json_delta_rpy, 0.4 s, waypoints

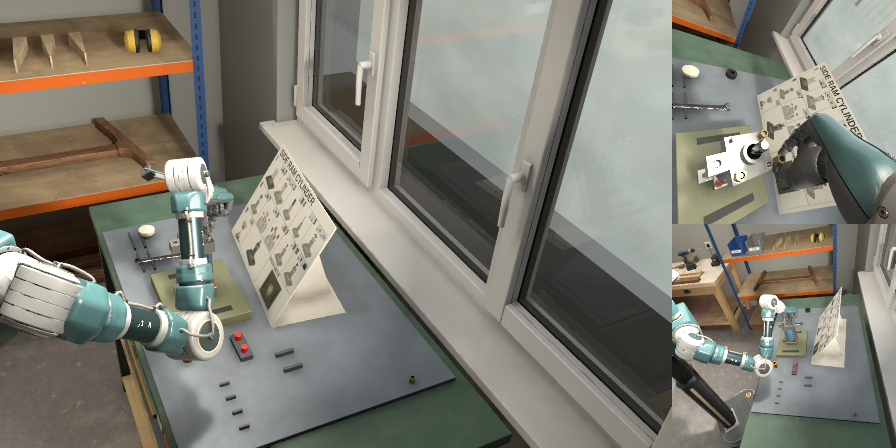R 567 -148 1027, 1 -1 -100, 100 10 1, 1, tips 16 36 124, 16 59 125, 7 45 63, -10 43 56, -22 42 51. Base. Camera -525 -883 1920, 77 30 -56, 40 -92 6

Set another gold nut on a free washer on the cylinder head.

{"arm": {"position": {"x": -1.6, "y": -0.4, "z": -6.4}, "rotation": {"roll": 0.7, "pitch": -1.5, "yaw": -0.5}, "grip": 0.00, "thumb": {"thumb_x": 1.5, "thumb_y": 11.8, "thumb_z": -4.0}, "index": {"index_x": 1.8, "index_y": -11.8, "index_z": -3.9}, "ring": {"ring_x": -0.2, "ring_y": 0.3, "ring_z": -0.3}, "little": {"little_x": 0.4, "little_y": 0.0, "little_z": 0.0}}, "base": {"forward": 0.0, "left": -0.1, "turn_left": 0.0}}
